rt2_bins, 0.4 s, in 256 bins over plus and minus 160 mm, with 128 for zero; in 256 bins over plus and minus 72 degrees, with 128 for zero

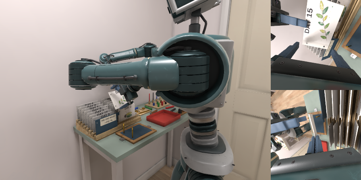R 422 -236 238, -49 23 -84, 76 -36 -55, 2. L 390 -150 217, 75 -35 -57, -51 25 -82, 110. Base. Camera 62 627 452, 27 -93 -23, -96 -28 -1

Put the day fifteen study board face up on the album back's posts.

0 130 130 128 130 130 128 255 130 125 125 128 128 128 0 128 128 128
